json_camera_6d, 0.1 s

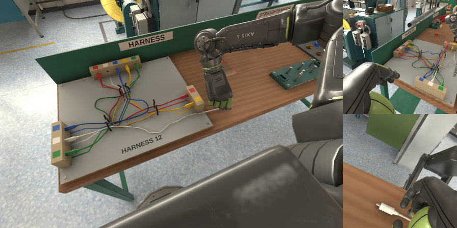R 180 -40 573, 16 49 86, 28 81 -51, 11, tips 17 29 106, 17 65 108, 7 44 74, -10 40 66, -21 39 59. L -565 45 243, 60 53 60, -29 84 -46, 96, tips 15 12 123, 21 -106 124, 4 -106 125, -13 -107 122, -28 -104 102. Base. Head -23 57. Camera 486, 0 -55 -84
{"right": {"position": [0.180, -0.040, 0.573], "rotation": [0.948, -0.318, 0.006, 0.276, 0.813, -0.513], "gripper": 0.011, "thumb": [0.017, 0.029, 0.106], "index": [0.017, 0.065, 0.108], "middle": [0.007, 0.044, 0.074], "ring": [-0.010, 0.040, 0.066], "little": [-0.021, 0.039, 0.059]}, "left": {"position": [-0.565, 0.045, 0.243], "rotation": [0.749, -0.098, -0.656, -0.290, 0.841, -0.457], "gripper": 0.096, "thumb": [0.015, 0.012, 0.123], "index": [0.021, -0.106, 0.124], "middle": [0.004, -0.106, 0.125], "ring": [-0.013, -0.107, 0.122], "little": [-0.028, -0.104, 0.102]}, "base": [0.000, 0.000, 0.000], "head": [-0.398, 0.989]}

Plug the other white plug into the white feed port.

{"right": {"position": [0.182, -0.039, 0.574], "rotation": [0.949, -0.314, 0.014, 0.276, 0.812, -0.514], "gripper": 0.011, "thumb": [0.017, 0.029, 0.106], "index": [0.017, 0.065, 0.108], "middle": [0.007, 0.044, 0.074], "ring": [-0.010, 0.040, 0.066], "little": [-0.021, 0.039, 0.059]}, "left": {"position": [-0.565, 0.044, 0.243], "rotation": [0.749, -0.098, -0.655, -0.290, 0.841, -0.457], "gripper": 0.096, "thumb": [0.015, 0.012, 0.123], "index": [0.021, -0.106, 0.124], "middle": [0.004, -0.106, 0.125], "ring": [-0.013, -0.107, 0.122], "little": [-0.028, -0.104, 0.102]}, "base": [0.000, 0.000, 0.000], "head": [-0.397, 0.988]}
